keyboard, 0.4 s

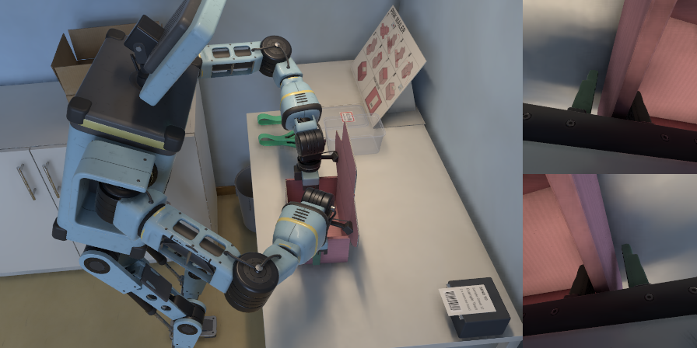R 91 1138 872, 0 100 1, 3 1 -100, 32. L 88 1137 1103, 0 100 -1, 3 -1 -100, 32. Base. Camera 1172, -4 69 73, 100 5 0

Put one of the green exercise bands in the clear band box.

R> a3 r85 s3 z12 L> a5 r91 w6
